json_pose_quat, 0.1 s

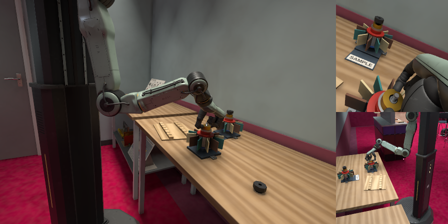R 456 292 120, -18 16 -97, 64 77 1, 19, tips 23 29 129, 23 82 131, 8 54 76, -14 51 68. Base. Camera 624 -440 372, -45 86 -24, 88 47 6
{"arm": {"position": [0.456, 0.292, 0.120], "rotation": [0.111, -0.339, -0.933, -0.046], "gripper": 0.019, "thumb": [0.023, 0.029, 0.129], "index": [0.023, 0.082, 0.131], "middle": [0.008, 0.054, 0.076], "ring": [-0.014, 0.051, 0.068]}, "base": [0.000, 0.000, 0.000]}

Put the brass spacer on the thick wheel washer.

{"arm": {"gripper": 0.017, "index": [0.023, 0.082, 0.132], "middle": [0.008, 0.053, 0.076], "ring": [-0.013, 0.051, 0.068]}}
